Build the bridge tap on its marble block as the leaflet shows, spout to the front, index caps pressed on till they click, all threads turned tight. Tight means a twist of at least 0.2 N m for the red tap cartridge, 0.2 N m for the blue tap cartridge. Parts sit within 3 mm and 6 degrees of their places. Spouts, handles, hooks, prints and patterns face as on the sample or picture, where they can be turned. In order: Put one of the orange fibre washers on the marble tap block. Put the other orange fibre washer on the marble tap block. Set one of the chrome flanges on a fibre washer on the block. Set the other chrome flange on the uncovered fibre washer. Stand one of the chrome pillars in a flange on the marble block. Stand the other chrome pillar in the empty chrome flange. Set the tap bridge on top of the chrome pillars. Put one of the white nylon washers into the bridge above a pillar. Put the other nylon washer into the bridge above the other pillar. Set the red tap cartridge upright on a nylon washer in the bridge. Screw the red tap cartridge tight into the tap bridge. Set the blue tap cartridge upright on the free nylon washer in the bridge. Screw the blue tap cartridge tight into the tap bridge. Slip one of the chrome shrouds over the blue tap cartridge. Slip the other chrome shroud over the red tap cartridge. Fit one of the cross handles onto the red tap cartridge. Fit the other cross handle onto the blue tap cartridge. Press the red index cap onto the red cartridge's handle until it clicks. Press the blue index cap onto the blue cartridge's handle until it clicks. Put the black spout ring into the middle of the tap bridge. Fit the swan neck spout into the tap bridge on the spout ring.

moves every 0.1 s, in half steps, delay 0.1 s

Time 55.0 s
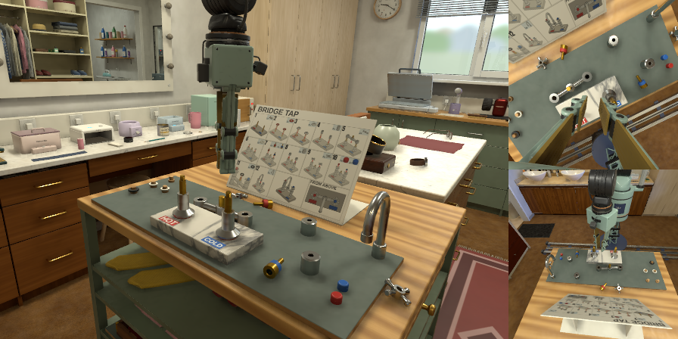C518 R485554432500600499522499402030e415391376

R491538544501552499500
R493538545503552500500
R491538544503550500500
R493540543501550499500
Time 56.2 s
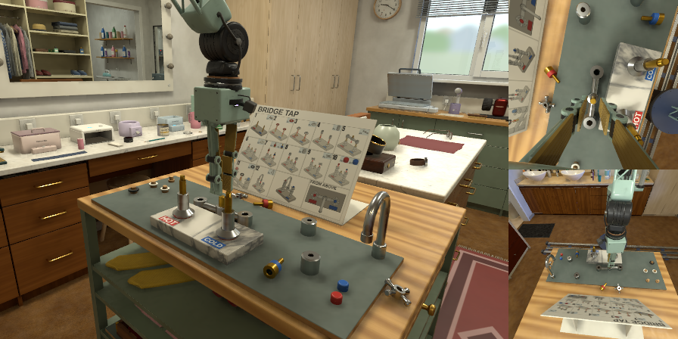C518 R481574452499600499444499417030e419409393

hold
hold
R500516500
R500534500
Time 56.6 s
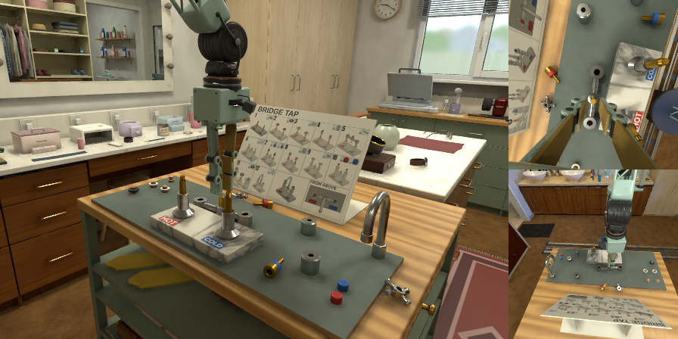C518 R481574452500600500444500417030e419408393

R500544500
R500536500
R500524500
R500514500
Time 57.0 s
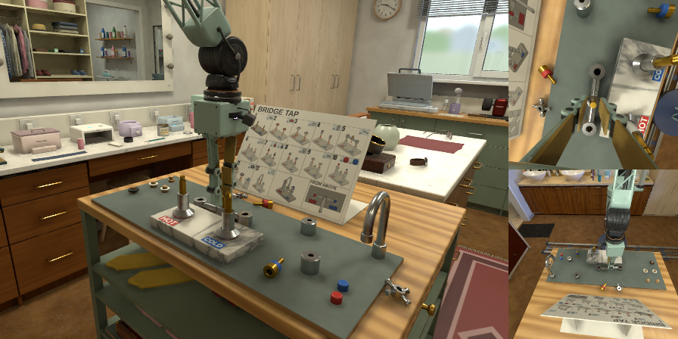C518 R481582452500600500444500417030e421413395

hold
hold
hold
R500500500500500500477
hold
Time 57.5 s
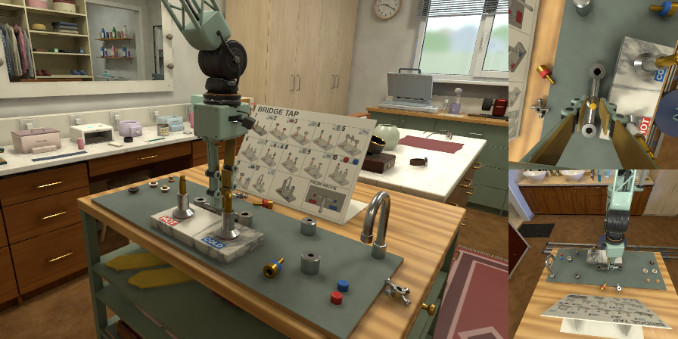C518 R481583452500600500444500417030e421414396

hold
hold
hold
hold
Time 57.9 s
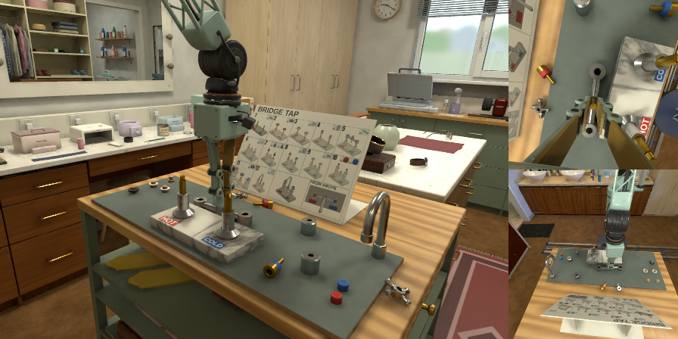C518 R481583452500600500444500417015e421414396

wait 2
R500484500
R500462500
R500424500
R498396496
